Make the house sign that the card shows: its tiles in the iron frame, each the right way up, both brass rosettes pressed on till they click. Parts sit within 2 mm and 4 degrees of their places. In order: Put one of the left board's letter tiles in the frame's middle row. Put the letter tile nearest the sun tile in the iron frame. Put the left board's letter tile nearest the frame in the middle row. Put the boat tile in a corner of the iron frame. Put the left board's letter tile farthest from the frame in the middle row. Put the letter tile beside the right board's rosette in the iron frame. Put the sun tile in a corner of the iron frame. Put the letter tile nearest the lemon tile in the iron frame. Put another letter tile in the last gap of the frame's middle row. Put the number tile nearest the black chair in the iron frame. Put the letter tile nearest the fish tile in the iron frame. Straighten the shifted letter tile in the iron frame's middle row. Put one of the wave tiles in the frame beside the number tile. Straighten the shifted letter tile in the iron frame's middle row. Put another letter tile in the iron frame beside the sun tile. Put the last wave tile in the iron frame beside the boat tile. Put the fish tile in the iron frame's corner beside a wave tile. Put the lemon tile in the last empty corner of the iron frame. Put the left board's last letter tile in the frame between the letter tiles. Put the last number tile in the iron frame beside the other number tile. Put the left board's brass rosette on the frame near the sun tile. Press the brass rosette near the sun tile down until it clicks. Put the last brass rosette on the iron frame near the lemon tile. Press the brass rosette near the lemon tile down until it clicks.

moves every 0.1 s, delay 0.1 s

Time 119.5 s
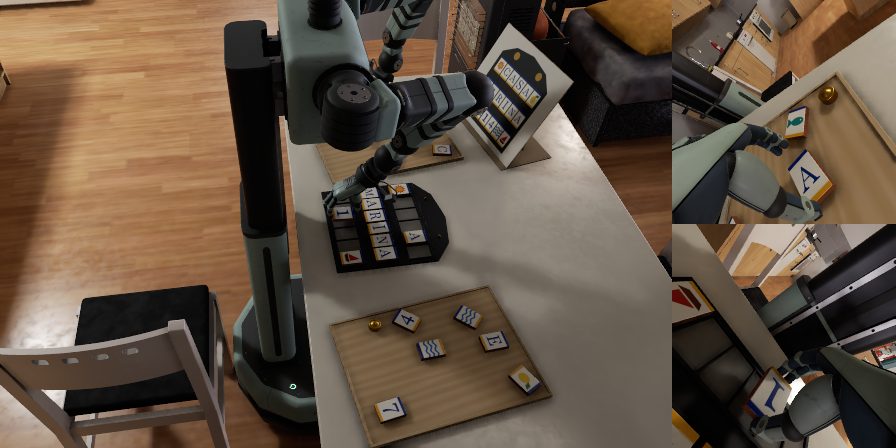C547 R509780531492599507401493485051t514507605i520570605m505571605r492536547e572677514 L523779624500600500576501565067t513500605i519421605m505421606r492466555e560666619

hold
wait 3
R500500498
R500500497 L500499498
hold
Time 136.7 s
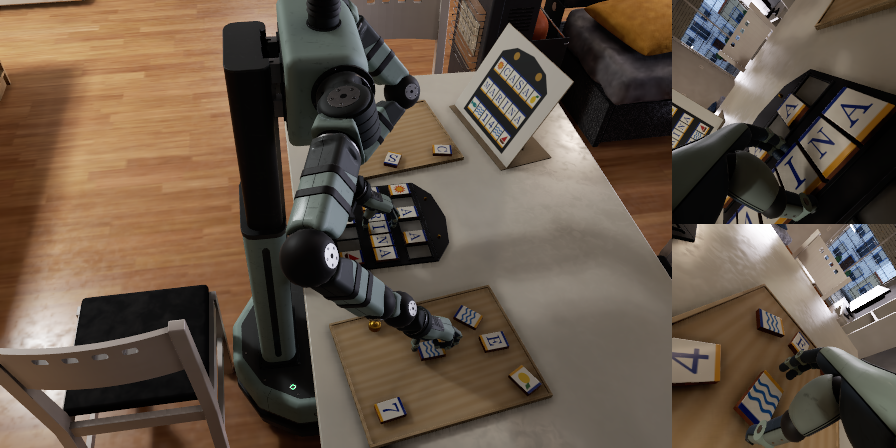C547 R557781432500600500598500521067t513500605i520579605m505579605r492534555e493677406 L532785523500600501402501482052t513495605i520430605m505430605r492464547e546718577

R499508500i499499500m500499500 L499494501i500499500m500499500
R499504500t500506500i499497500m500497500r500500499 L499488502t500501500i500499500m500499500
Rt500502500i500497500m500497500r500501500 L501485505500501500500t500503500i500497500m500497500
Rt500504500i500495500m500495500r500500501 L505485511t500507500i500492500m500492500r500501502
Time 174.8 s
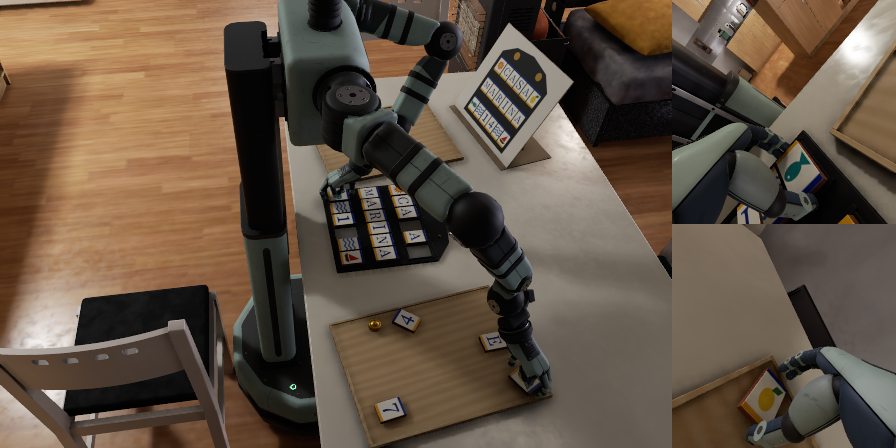C547 R604782413500600500558500419067t513500605i520579605m505579605r492534555e558672421 L506785550499600501599500516054t513494605i520428605m505428605r492464547e567684579

R499504500t500507500i500497500m500496500r500500499 Lt500501500i500499500m500499500
Rt500502500i500498500m500497500r500500501 Lt500503500i500497500m500497500
Rt500504500i500495500m500495500r500500501 Lt500504500i500496500m500496500
Rt500504500m500495500 Lt500503500i500497500m500496500r500501502
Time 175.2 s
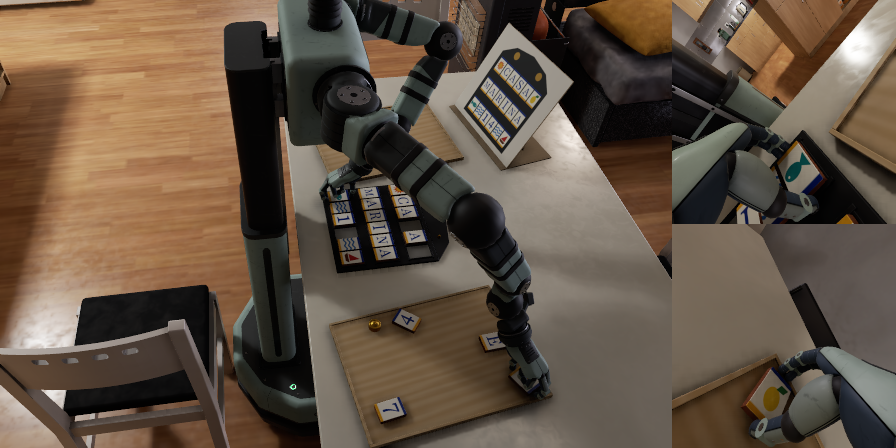C547 R604784412500600500558500419060t513504605i520577605m505576605r492534555e559674423 L506785550500600501599500516058t513496605i520425606m505425605r492464547e567684579

Ri500496500m500495500 Lt500502500r500501504
Rt500504500i500496500m500495500 Li500499500r500501504
Rt500499500i500496500m500500501 Lr500501505
Rt500502500i500499500m500499500r500500499 Lr500501504
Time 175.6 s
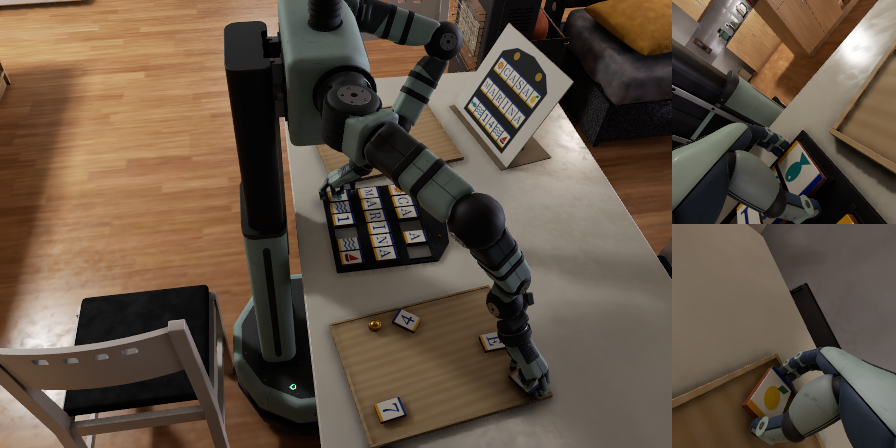C547 R604784412500600500558500419053t513506605i520572605m505572605r492534556e559674423 L506785550500600501599500516063t513499605i520423606m505422605r492465550e567684579

Rt500508500i500498500m500497500r500500498 Lr500501504
Rt501515499i500496500m500494499r500500497
Rt501516499i500494500m500493499 Lt500502500i500498500m500499500
Ri499493500m500492499r500500498 L499494501
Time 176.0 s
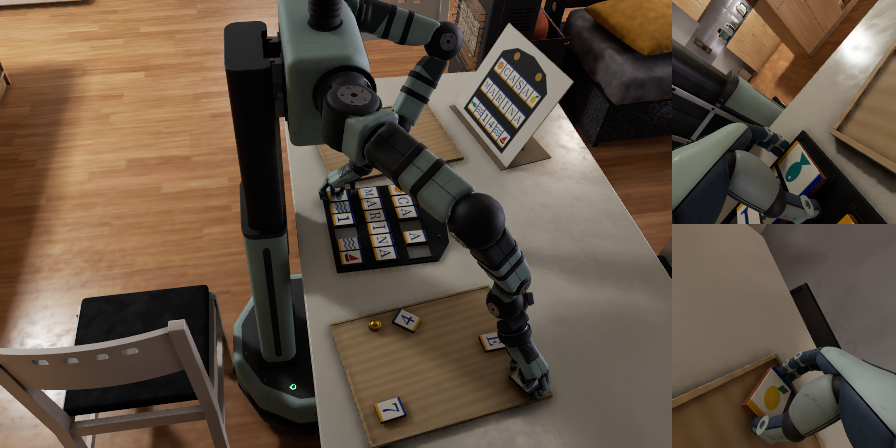C547 R604784413500600500558500419052t513508605i520572605m505572605r492534554e559674423 L506785550500600501599500516064t513499605i520423606m505422605r492466555e567684579

Rt500515499i499492500m500491499r500500498 L500488501m500499500
Rr500500498 L502485504500498500500
Rr500500498 L505485508500495500500
L512487514500489500500
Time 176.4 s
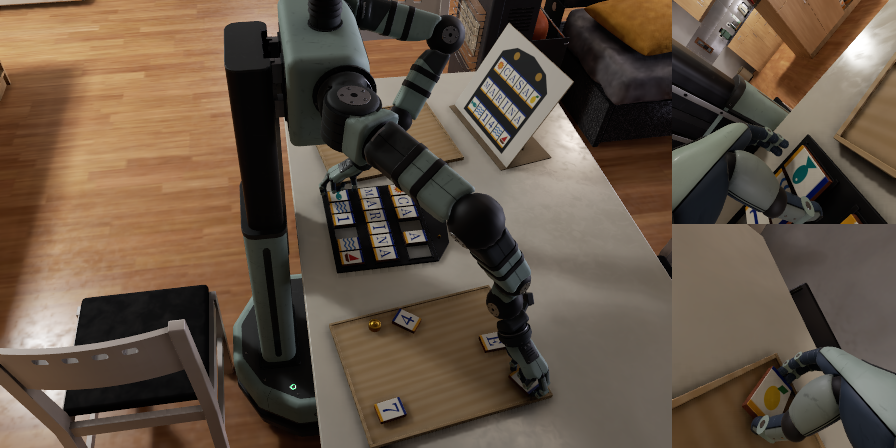C547 R604784412500600500558500419051t513507605i520571606m505571606r492534551e559674423 L507780551499600501598500518067t513501605i520421606m505421605r492466555e568681580

R499498501r500500498 L520490521500483500500
R499493501e496498496 L528495531500477500500
R499487502500499500500 L533498537499473500500
R496483505500498500500r500501498 L535500539499470499500
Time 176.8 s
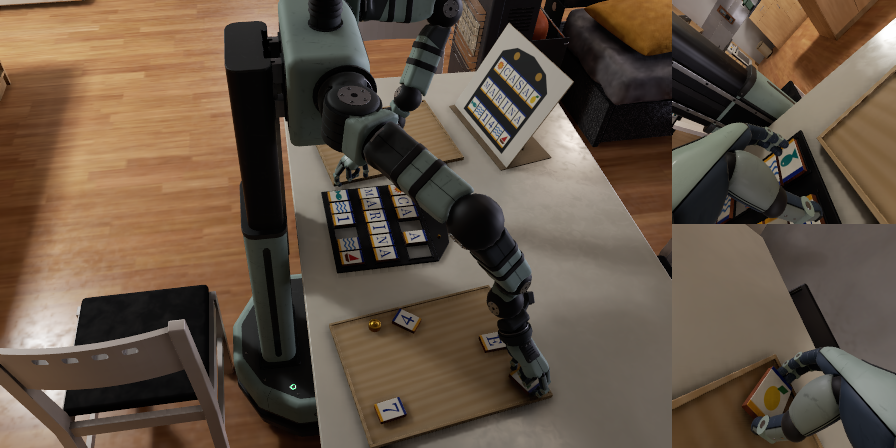C547 R604783413500600500558500419051t513507605i520571606m505571606r492534549e559673422 L517777561499600501590500543067t513501605i520421606m505421605r492466555e567673598

R494483510499497500500 L536500540499470499500
R488486519499494500500 L536500539500470500500
R484489529499490500500 L537500539500470500500e467489548
R478494541499485500500t501516498r500501499 L533501535500473499500
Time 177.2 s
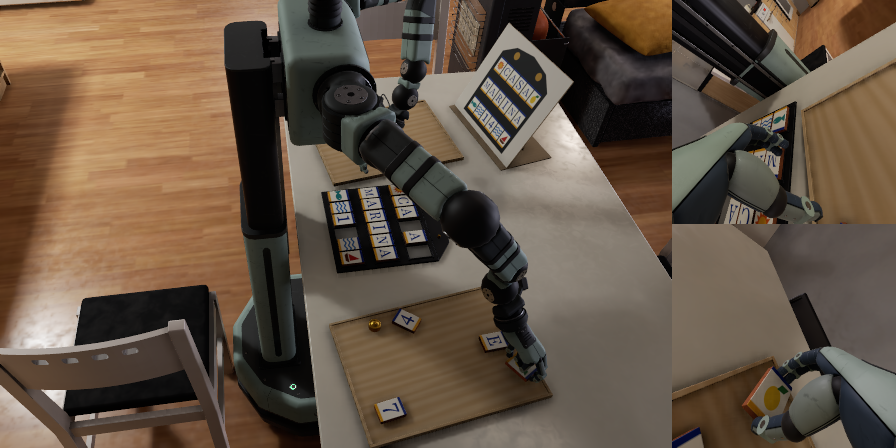C547 R601777418500600499564500423051t512507605i520571606m505571606r492535548e556669419 L533777577499600500563500578067t513501605i520421606m505421605r492466555e557666623

R473497551498482500500 L527502530500478499500
R471499554498482500500 L520503522500483500500
R471500553498482500500e514506511 L515504516500488500500
R471500554499481500500e516508516 L510504510500492500500
